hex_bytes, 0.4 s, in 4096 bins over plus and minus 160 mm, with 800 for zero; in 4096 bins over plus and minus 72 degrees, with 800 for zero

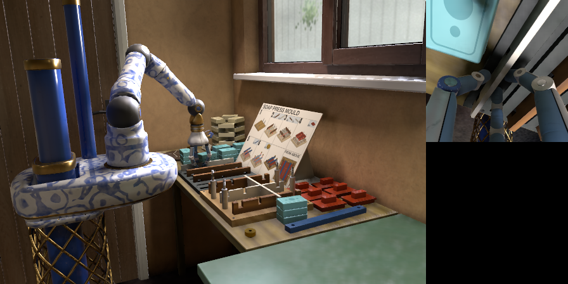R -81 445 1584, 0 100 0, 37 0 -93, 22, tips 0 -19 147, 17 10 147, -16 9 147. Base. Camera 468, -1 21 98, 100 4 0

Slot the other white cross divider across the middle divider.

800800800800800800EB68008538007BF7D88008367DF800800800800
